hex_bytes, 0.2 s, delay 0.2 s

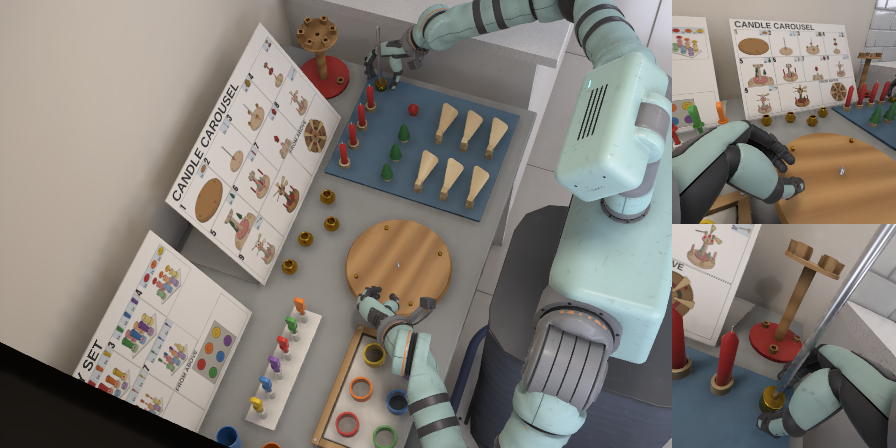R -25 1621 1187, -21 93 -29, -81 0 58, 42, tips 13 12 104, 18 67 105, 4 67 105. L -30 1582 665, 24 72 65, 94 0 -35, 16, tips 13 -25 105, 18 -54 105, 3 -54 105. Base. Camera 2453, -7 89 46, 100 8 0

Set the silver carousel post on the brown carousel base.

8008008008008008007E98018187FD8008008008007ED800800800800800800800CCD800800800800800800800800800800800800
